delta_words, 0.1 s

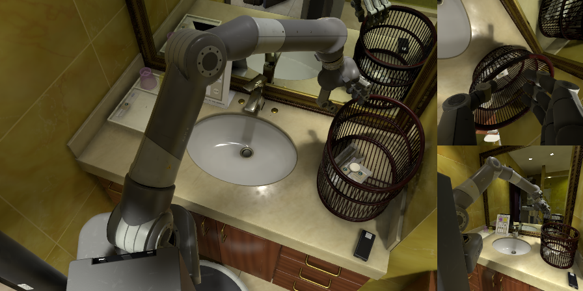R 354 864 767, 38 92 1, 86 -36 35, 52, tips 0 -39 176, 30 36 178, 0 37 178, -30 37 178. Base. Camera 1184, -4 82 57, 100 5 0

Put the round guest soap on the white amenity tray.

R right 35 down 1 near 30 tipnear 1 ccw 3 tipleft 9 close 1t500500500i500500500m500500500r500499500 B500500500
